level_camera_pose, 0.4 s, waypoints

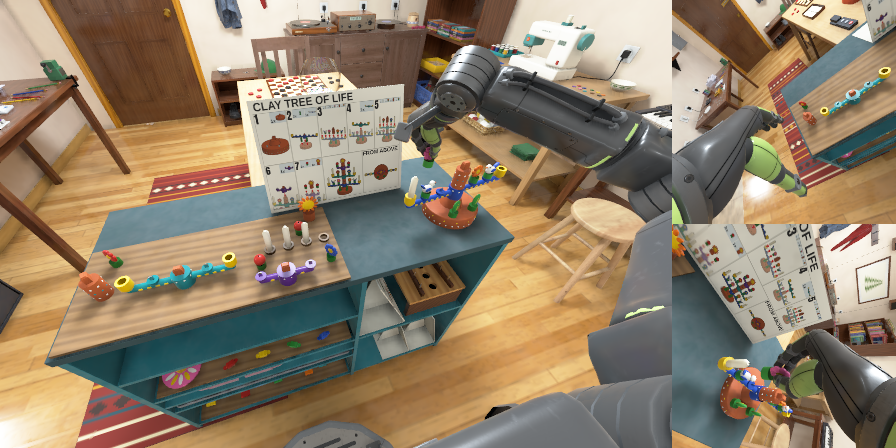R 208 301 530, 42 89 19, -41 0 91, 4, tips 15 35 124, 24 55 125, 6 53 126, -10 42 56, -22 42 51. L -486 270 138, -1 100 1, 30 1 -95, 96, tips 15 12 123, 21 -106 124, 4 -106 125, -13 -107 122, -28 -104 102. Base. Camera 535, 0 71 71, 100 0 0
R552575382542589519459500591004t500500500i500500500m500500500r500500500l500500500 L378568285499600501530501405096t500500500i500500500m500500500r500500500l500500500 B500500500

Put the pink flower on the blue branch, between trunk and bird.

R571583392542589518460500592000t502517494i498492497m499491496r500500501
